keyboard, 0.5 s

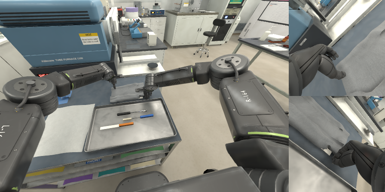R 11 492 460, 3 99 -13, -19 14 97, 0, tips 12 34 105, 18 42 106, 4 41 105, -10 42 102, -23 44 92. L -216 456 550, 0 100 0, 18 0 -98, 50, tips 13 -8 105, 18 -70 105, 3 -71 105, -11 -71 102, -23 -72 92. Base. Camera 507, 0 72 69, 100 0 0

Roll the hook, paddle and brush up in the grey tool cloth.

R> a13 f1 thumb 1 4 -2 index 0 -3 -1 middle 0 -2 -1 ring 0 -3 0 little 0 -5 0
